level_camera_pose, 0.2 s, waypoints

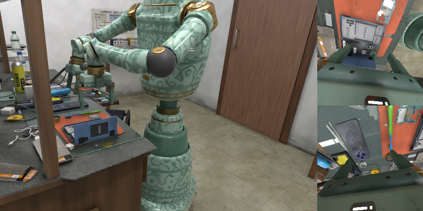R -395 338 1061, -20 97 -15, 58 -1 -82, 110. L -226 329 863, 1 100 0, 82 -1 57, 110. Base. Camera 450, 2 35 94, 100 -6 0
R401584515480597485558499418110 L444582466501600500582499557110 B500500500

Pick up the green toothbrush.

R409592510466591474559499419060
